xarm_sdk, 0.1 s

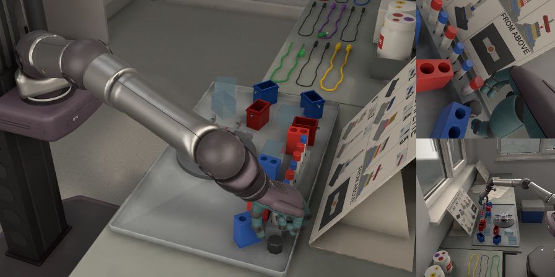R 735 -250 57, 0 0 -100, 81 59 0, 46, tips 15 16 124, 24 78 126, 6 78 125, -10 40 66, -21 39 59. Base. Camera 882 -968 778, -30 76 -58, 93 36 -1
arm.set_servo_cartesian([734.7, -250.1, 57.0, -180.0, 0.0, 125.9])
arm.set_gripper_position(410)
arm.move_thumb(15.1, 16.2, 124.2)
arm.move_index(23.6, 77.6, 125.6)
arm.move_middle(5.8, 77.5, 125.4)
arm.move_ring(-10.0, 40.2, 66.2)
arm.move_little(-21.1, 39.0, 59.4)
base.move(0.0, 0.0, 0.0)

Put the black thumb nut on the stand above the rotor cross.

arm.set_servo_cartesian([735.4, -249.8, 56.5, -179.9, 0.0, 125.9])
arm.set_gripper_position(413)
arm.move_thumb(15.2, 16.3, 124.3)
arm.move_index(23.6, 77.5, 125.6)
arm.move_middle(5.8, 77.4, 125.4)
arm.move_ring(-10.0, 40.4, 65.4)
arm.move_little(-20.8, 38.9, 59.3)
base.move(0.1, 0.1, 0.0)
